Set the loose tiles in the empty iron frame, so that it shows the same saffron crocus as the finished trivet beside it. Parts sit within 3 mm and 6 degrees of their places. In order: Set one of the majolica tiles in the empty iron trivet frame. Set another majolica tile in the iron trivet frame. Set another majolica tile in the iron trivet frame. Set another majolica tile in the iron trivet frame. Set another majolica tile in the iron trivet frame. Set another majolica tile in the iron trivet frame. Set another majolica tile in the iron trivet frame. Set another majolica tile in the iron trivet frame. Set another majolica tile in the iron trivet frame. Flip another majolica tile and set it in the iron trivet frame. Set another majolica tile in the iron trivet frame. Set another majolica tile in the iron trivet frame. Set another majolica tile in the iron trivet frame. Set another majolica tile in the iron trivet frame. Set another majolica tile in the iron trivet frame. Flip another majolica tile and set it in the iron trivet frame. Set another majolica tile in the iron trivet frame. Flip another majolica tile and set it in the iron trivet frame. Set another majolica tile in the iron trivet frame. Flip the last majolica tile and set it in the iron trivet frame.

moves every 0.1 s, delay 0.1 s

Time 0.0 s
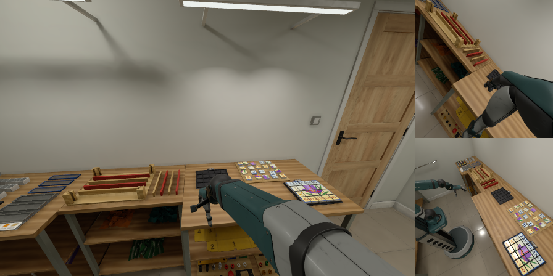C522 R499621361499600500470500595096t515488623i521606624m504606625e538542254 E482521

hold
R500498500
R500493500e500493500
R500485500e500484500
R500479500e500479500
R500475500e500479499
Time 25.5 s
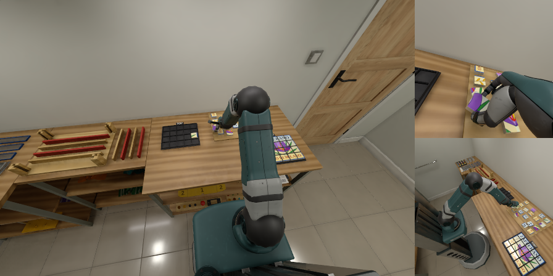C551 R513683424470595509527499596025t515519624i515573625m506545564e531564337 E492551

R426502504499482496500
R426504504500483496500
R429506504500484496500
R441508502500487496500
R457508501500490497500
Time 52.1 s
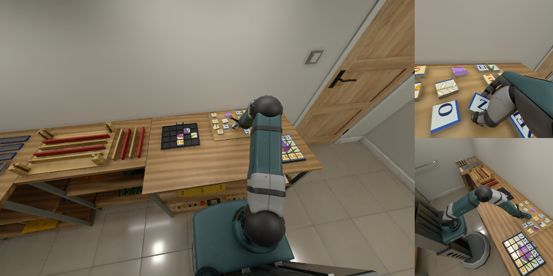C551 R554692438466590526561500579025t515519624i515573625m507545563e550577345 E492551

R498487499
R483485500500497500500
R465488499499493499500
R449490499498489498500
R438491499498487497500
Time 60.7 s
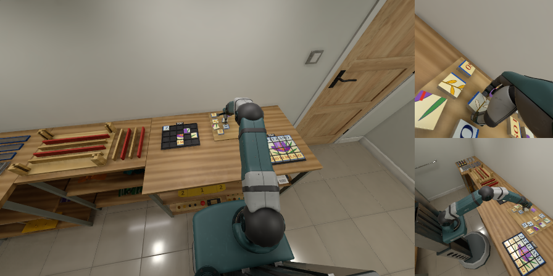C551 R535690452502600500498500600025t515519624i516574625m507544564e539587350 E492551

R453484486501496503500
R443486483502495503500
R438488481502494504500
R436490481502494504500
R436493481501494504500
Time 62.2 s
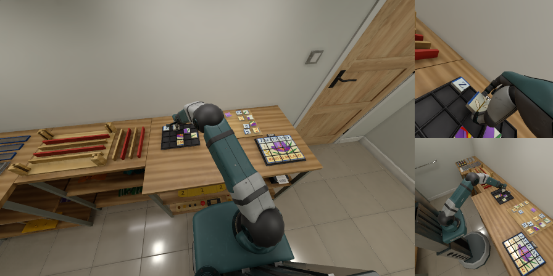C551 R442681425481598504468489594025t515519624i516574625m507544563e500580337 E492551

R466512489500497503500
R482507494
hold
hold
Rt502510498m500501500
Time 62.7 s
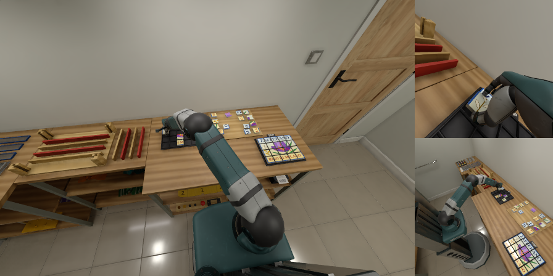C551 R427686421476597503464488593025t515519624i516574625m507544563e493587335 E492551

R500500500
R500504500500501501500
R500507500500502502500
R501508500
R501506500500501501500t500508499i500492499
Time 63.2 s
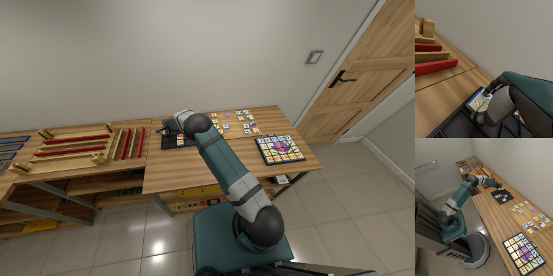C551 R427688421475597503466488593026t516519624i516575625m507545563e493588336 E492551

R500504500t500503500i500497500
Rt500499500i500501500
Rt500497500i500503500
hold
hold
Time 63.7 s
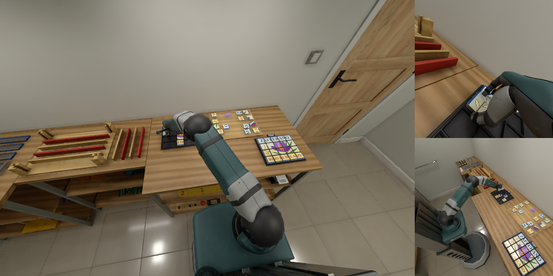C551 R427690421474597504467488593028t515517624i515576625m507545563e493589336 E492551

Rt500498500m500499505
Ri500501500m500498507
R500499500t500497500i500503500m500498508
R500496500m500500506
R503493501500500499500
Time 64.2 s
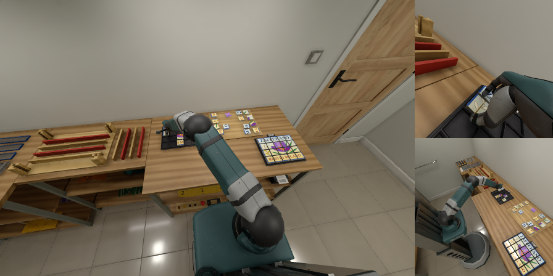C551 R427690421474597504467488593031t515515624i515579625m507543570e493589336 E492551

R516491506501500497500m500501502
R531490513502500496500m500500502
R545489519503500494500
R554491523504500492500
R558493525504500491500
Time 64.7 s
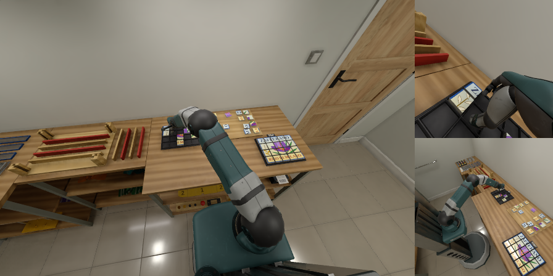C551 R439685426480598506466487593034t515513624i515581625m507543574e498584337 E492551

R560495525503500491500
R560496525503500491500
R560497526503500491500
R560498526502500490500
R560499525502500490500
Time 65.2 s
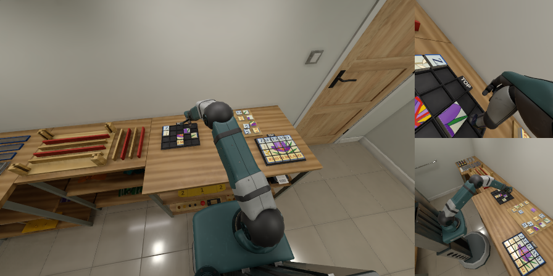C551 R470683439496599513464487592034t515513624i515581625m507543574e511580342 E492551

R560500525502500491500
R561501526502500491500
R561502526501499490500
R561503525501499490500
R560504525501499491500
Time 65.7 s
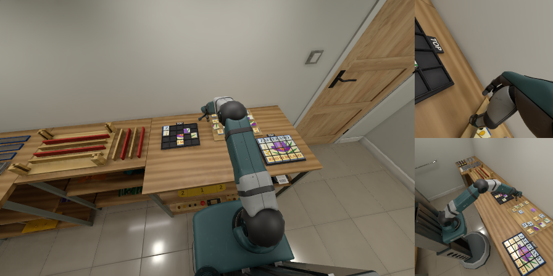C551 R502683452513598515461491592034t515513624i515581625m507543574e524584347 E492551

R560504526501499491500
R559506525500499491500
R557508524500499491500
R546509519500499493500
R533508513500499495500
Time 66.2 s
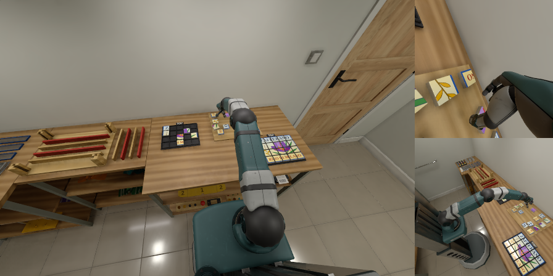C551 R534686465529594516458498591034t515513624i515581625m507543574e536598353 E492551

R518504507
R507501502
hold
hold
R500506501
